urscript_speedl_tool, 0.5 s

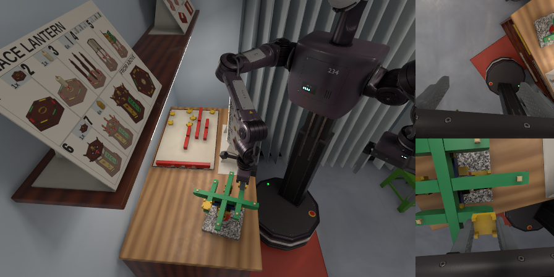R 124 779 538, 1 100 0, 28 0 96, 33. L 417 469 322, 0 100 -1, -71 1 70, 110. Base. Camera 1806, -2 69 72, 100 3 0

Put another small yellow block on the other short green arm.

speedl(in_tool([0.000, 0.000, 0.009, 0.00, 0.00, 0.00]), a=5) # right
rq_move(252) # right
speedl(in_tool([0.000, -0.001, 0.000, 0.00, 0.00, 0.00]), a=5) # left
rq_move(0) # left
set_base([0.000, 0.000, 0.000])
